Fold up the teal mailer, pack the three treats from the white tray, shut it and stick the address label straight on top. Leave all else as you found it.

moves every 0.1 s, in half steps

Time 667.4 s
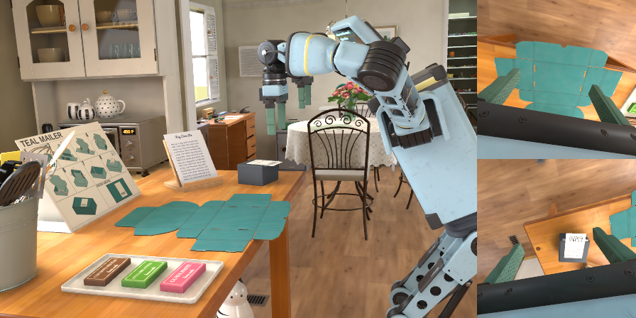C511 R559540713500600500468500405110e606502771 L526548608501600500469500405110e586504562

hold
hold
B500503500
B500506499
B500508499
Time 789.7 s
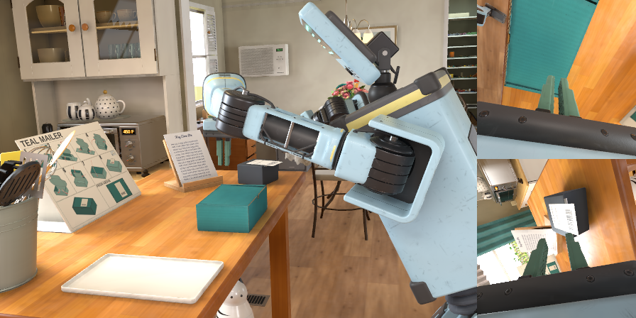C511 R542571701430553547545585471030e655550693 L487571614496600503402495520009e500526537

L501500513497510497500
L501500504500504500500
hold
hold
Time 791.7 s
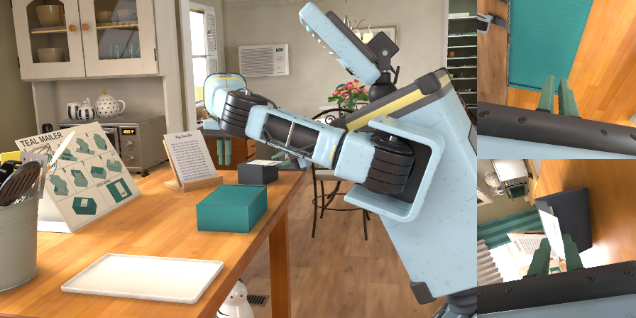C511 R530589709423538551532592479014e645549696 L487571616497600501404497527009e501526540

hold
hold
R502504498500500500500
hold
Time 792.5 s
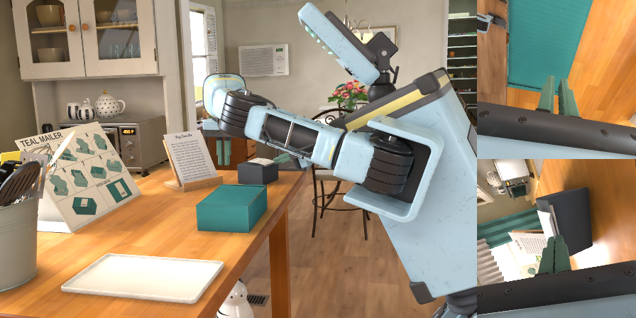C511 R530589708422537551531593480000e647550695 L487571616497600501404497527009e501527540

R533486479497500495500
R536478475495500495500
R541468472495500493500
R543452471494500490500
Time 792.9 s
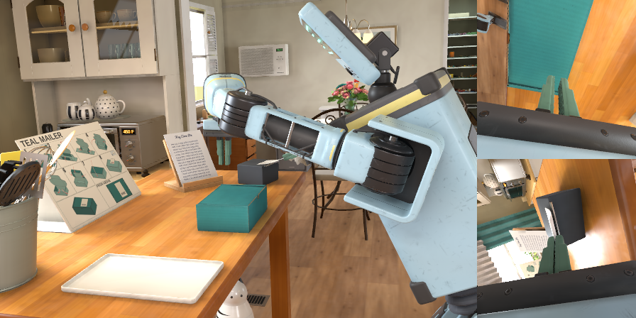C511 R540584702424542550535591477000e656552693 L487571616497600501404497527009e501527540

R540438470492500488500
R510428457494498490500
R475424445497494495500
R446430437500492500500
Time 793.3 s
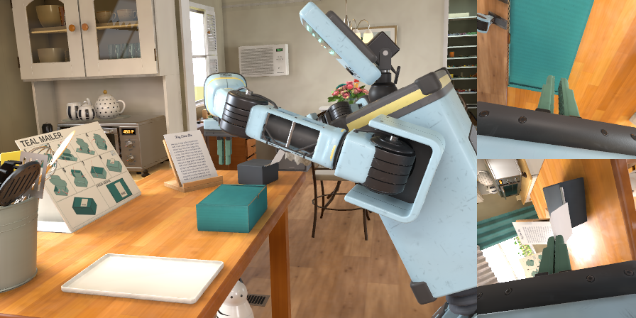C511 R542569693426548546541588474000e655550693 L487571616497600501404497527009e501526540

R432438436501492504500e412436519
R427442434503492507500e405428512
R427444434503492507500
R428454429503492507500
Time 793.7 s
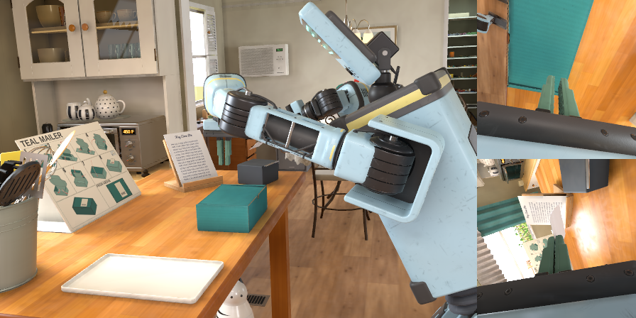C511 R527556679421545542539589478000e635535696 L487572616497600501404497527009e501527540

R429460423504490509500
R433476413504490509500e405452485
R440490409504490509500e403458476
R448508402504490509500e401472474
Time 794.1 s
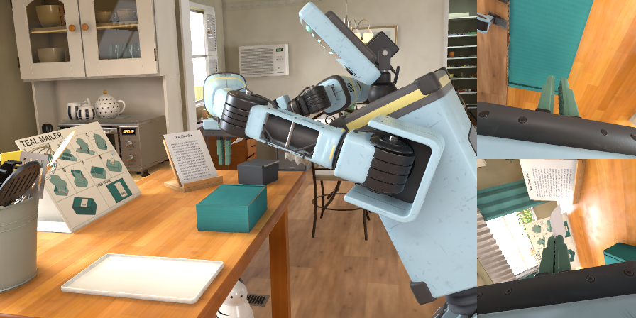C511 R512550660416539538535592483000e614525693 L487571616497600501404497527009e501526540

R458526403503490507500e402490472
R470542405503490507500e405496467
R478552407502490509500
R484558408505490507500
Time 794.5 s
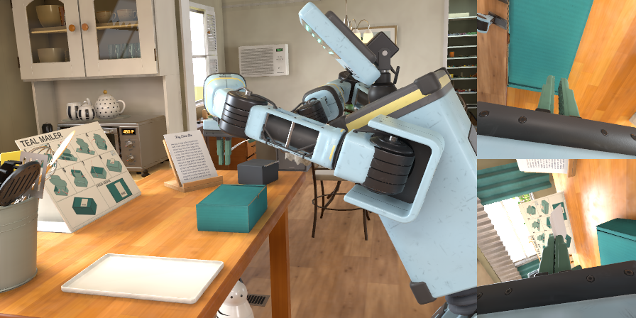C511 R505559640411533533531594487000e592524686 L487571616497600501404497527009e501527540

R486562409505492507500
R486564409503492507500e404532446
R487562413503492507500e412534444
R491550428503492505500e431534450
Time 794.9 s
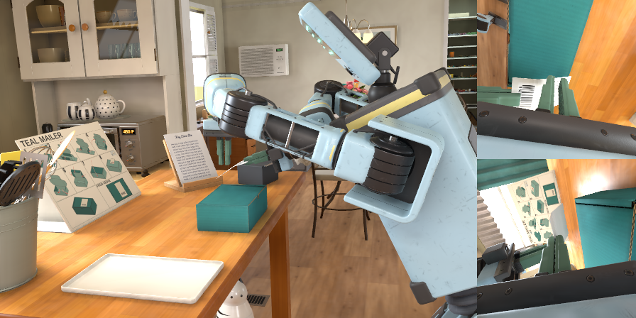C511 R502572620408528528526596492000e572531674 L487571616497600501404497527009e501526540

R495536450501494504500e453524461
R497518475e478510479
R498506491e492502492
Re500502500
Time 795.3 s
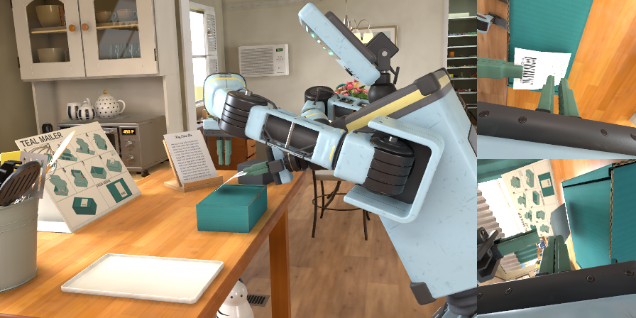C511 R501577613407526526525597493000e565534669 L487571616497600501404497527009e501527540

hold
hold
R503512488500502498500
R505524477 L500504500
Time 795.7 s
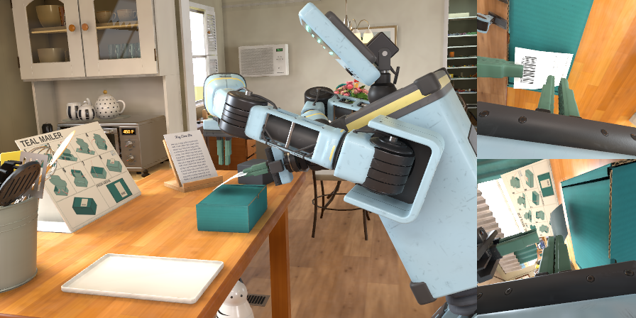C511 R501578612407526526525597493000e564535668 L487571616497600501404497527009e501527540

R509536477500502500500 L503520497
R513542489 L506542493
R513540497 L508568490500502500500e482526482
R511532498 L511582488e480530479
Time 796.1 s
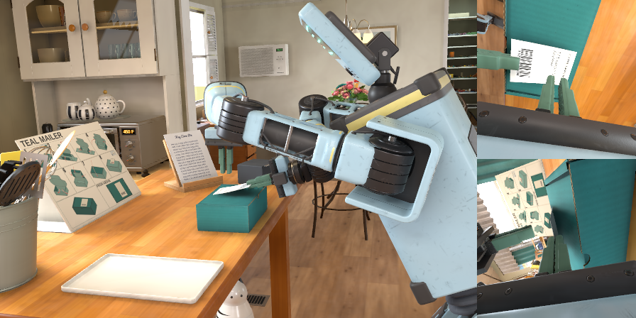C511 R503586609407526527525597493000e560541665 L489580615497600501404497527009e499530538

R507518497 L508570490
L506550493
L503532497
L502524498
